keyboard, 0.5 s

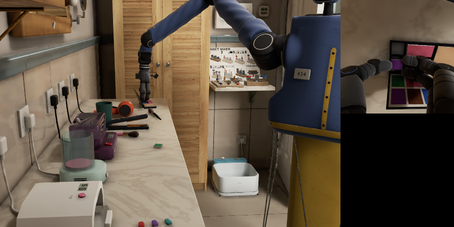R -160 421 2108, -5 100 -6, 23 -5 -97, 20, tips 0 -22 159, 15 20 160, -15 20 160. Base. Camera 441, 0 23 97, 100 0 0

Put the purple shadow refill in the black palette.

> f2 x15 thumb 0 -1 0 index 0 1 1 middle 0 1 1
